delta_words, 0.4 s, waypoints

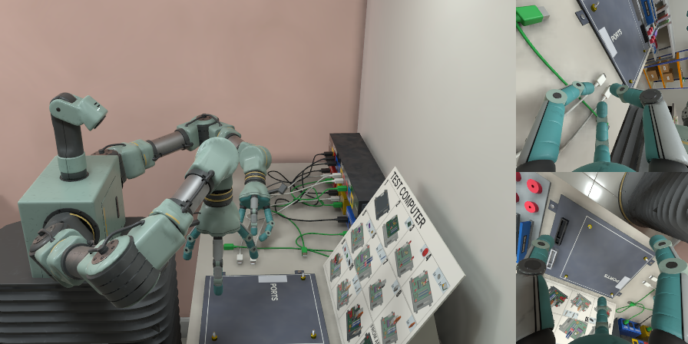R -81 641 960, 0 100 0, -2 0 100, 142, tips 0 -82 147, 71 41 147, -71 41 147. L -12 754 1273, -1 58 -81, -1 -81 -58, 28, tips 0 22 146, 20 -11 147, -18 -10 146. Base. Camera 805, 0 41 91, 100 0 0

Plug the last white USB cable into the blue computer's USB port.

R near 1 L down 17 near 48 tipaway 11 cw 1 close 1t500500500i500500500m500500500 B500500500
